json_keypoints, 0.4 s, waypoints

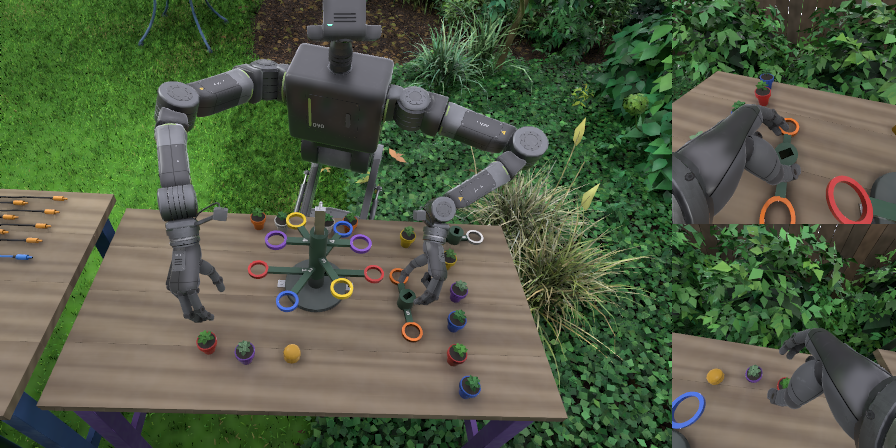R 735 -102 194, -1 42 -91, 100 1 0, 58, tips 15 10 124, 24 83 125, 6 84 125, -10 40 66, -21 39 59. L 496 325 71, 45 -46 -76, -72 -69 0, 58, tips 15 -11 124, 24 -83 126, 6 -83 126, -10 -40 66, -21 -39 60. Base. Camera 1155 214 998, -66 -11 -74, -24 97 7
{"right": {"points": [735.2, -152.0, 302.9, 695.5, -101.9, 194.1, 773.5, -101.4, 193.8], "thumb": [14.9, 10.2, 124.3], "index": [24.1, 82.9, 125.2], "middle": [6.2, 83.7, 125.2], "ring": [-9.9, 40.0, 65.8], "little": [-21.2, 38.6, 59.1]}, "left": {"points": [442.5, 380.7, 162.6, 468.0, 297.9, 70.9, 524.1, 351.9, 70.8], "thumb": [15.4, -10.5, 124.2], "index": [24.0, -83.3, 125.6], "middle": [5.9, -83.4, 125.6], "ring": [-9.8, -40.4, 66.3], "little": [-21.4, -38.7, 59.9]}, "base": [0.0, 0.0, 0.000]}

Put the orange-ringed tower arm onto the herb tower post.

{"right": {"points": [735.0, -152.0, 303.0, 695.2, -101.9, 194.2, 773.5, -101.3, 194.0], "thumb": [15.0, 10.2, 124.3], "index": [24.0, 82.7, 125.2], "middle": [6.6, 84.4, 125.2], "ring": [-10.0, 40.8, 65.2], "little": [-21.3, 38.9, 58.6]}, "left": {"points": [443.6, 380.5, 135.4, 471.2, 299.7, 43.7, 523.2, 349.8, 43.6], "thumb": [15.4, -12.8, 124.2], "index": [24.0, -81.3, 125.7], "middle": [5.9, -80.8, 125.6], "ring": [-9.9, -39.7, 65.6], "little": [-21.4, -39.7, 59.9]}}
